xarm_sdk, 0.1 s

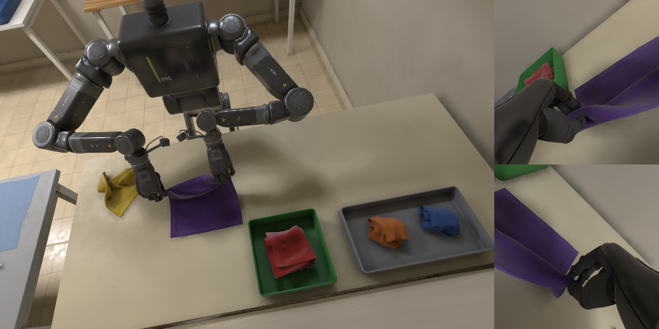R 415 -131 108, -4 0 -100, 99 13 -4, 1, tips 16 42 123, 25 58 126, 4 58 126, -12 51 122, -28 52 109. L 394 89 102, 10 1 -100, -99 -10 -10, 0, tips 19 -46 122, 22 -61 127, 3 -56 125, -12 -51 122, -28 -53 109. Base. Camera 824 210 910, -50 -2 -87, 14 99 -10
right.set_servo_cartesian([415.0, -130.8, 108.1, -177.7, -0.1, 97.3])
right.set_gripper_position(11)
right.move_thumb(16.2, 42.0, 122.8)
right.move_index(24.5, 58.5, 126.4)
right.move_middle(4.4, 58.1, 125.9)
right.move_ring(-12.3, 50.7, 121.6)
right.move_little(-27.6, 52.3, 109.4)
left.set_servo_cartesian([394.4, 88.6, 102.3, -174.4, 0.2, -84.4])
left.set_gripper_position(0)
left.move_thumb(18.6, -45.9, 121.6)
left.move_index(21.6, -61.3, 126.5)
left.move_middle(3.1, -55.9, 124.6)
left.move_ring(-12.5, -51.3, 121.6)
left.move_little(-28.0, -52.8, 109.3)
base.move(0.0, 0.0, 0.0)

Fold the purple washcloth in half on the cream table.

right.set_servo_cartesian([398.1, -131.1, 112.1, -180.6, -0.1, 97.8])
right.set_gripper_position(0)
right.move_thumb(18.9, 68.7, 109.3)
right.move_index(19.5, 38.4, 117.4)
right.move_middle(4.8, 47.7, 121.0)
right.move_ring(-12.3, 50.6, 121.6)
right.move_little(-27.5, 52.3, 109.5)
left.set_servo_cartesian([385.3, 90.2, 109.4, -173.7, 0.4, -85.9])
left.move_thumb(19.6, -68.1, 110.3)
left.move_index(19.8, -38.8, 117.5)
left.move_middle(4.6, -48.9, 121.4)
left.move_ring(-12.5, -51.2, 121.6)
left.move_little(-28.0, -52.7, 109.3)
